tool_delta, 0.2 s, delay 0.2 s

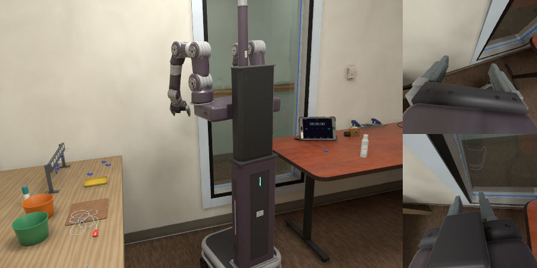R 161 422 2051, -33 65 68, 90 -1 44, 41. L -151 391 1897, 11 70 71, 98 4 -20, 94. Base. Camera 710, -1 27 96, 100 5 0

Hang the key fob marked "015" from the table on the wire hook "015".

R500500500500500500500 L500501500500500500500 B489469362
